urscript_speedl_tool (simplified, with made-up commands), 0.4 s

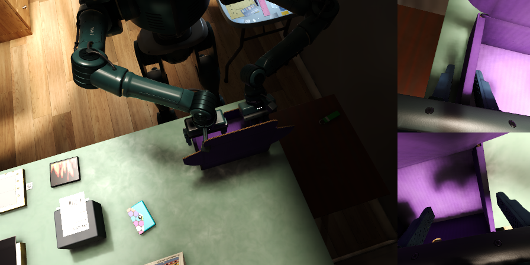R -25 870 353, 0 100 0, -96 0 -26, 101. L 158 935 395, 19 83 -53, -96 3 -29, 31. Base. Camera 1259, -5 92 39, 100 6 0

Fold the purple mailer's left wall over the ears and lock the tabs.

right: speedl(in_tool([-0.018, 0.192, -0.053, -0.01, 0.01, 0.62]), a=5)
right: rq_move(0)
left: speedl(in_tool([0.086, -0.019, -0.166, -0.10, -0.31, 0.02]), a=5)
left: rq_move(184)
set_base([0.000, 0.000, 0.000])
